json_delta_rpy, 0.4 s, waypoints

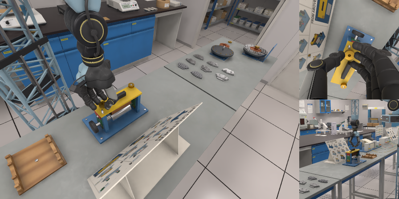R 483 -222 207, 1 -1 -100, -97 24 -1, 23, tips 0 -23 177, 30 16 178, 0 23 179, -30 15 178. Camera 700 -562 626, -8 70 -71, 97 21 9

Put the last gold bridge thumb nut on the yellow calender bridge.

{"arm": {"position": {"x": -0.9, "y": -5.1, "z": -2.6}, "grip": 0.05, "thumb": {"thumb_x": 0.0, "thumb_y": 3.4, "thumb_z": -1.1}, "index": {"index_x": 0.0, "index_y": 0.1, "index_z": 0.0}, "middle": {"middle_x": 0.0, "middle_y": -6.9, "middle_z": -2.0}, "ring": {"ring_x": 0.0, "ring_y": -0.1, "ring_z": 0.0}}}
